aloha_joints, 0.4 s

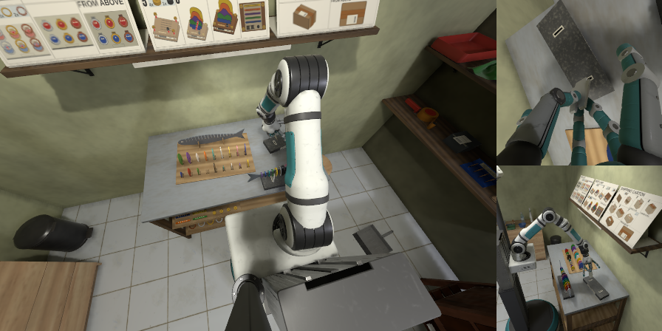R joints 6 42 102 -41 30 -75, 636 -147 136, 17 -35 -92, -20 90 -38, 3, tips 0 -9 146, 89 -29 145, 6 7 146, -7 7 146, -89 -29 145. Torso joints 766. Base. Head -14 59. Camera 9 170 897, 50 -12 -86, -24 -97 0
[0.112, 0.726, 1.782, -0.719, 0.521, -1.303, 0.02, 0.000, -0.009, 0.146, 0.089, -0.029, 0.145, 0.006, 0.007, 0.146, -0.007, 0.007, 0.146, -0.089, -0.029, 0.145, 0.766, 0.000, 0.000, 0.000, -0.243, 1.032]

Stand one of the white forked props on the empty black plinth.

[0.120, 0.790, 1.765, -0.791, 0.481, -1.231, 0.00, 0.000, 0.000, 0.140, 0.089, -0.029, 0.145, -0.001, -0.001, 0.140, 0.000, 0.000, 0.140, -0.090, -0.029, 0.145, 0.766, 0.000, 0.000, 0.000, -0.243, 1.032]
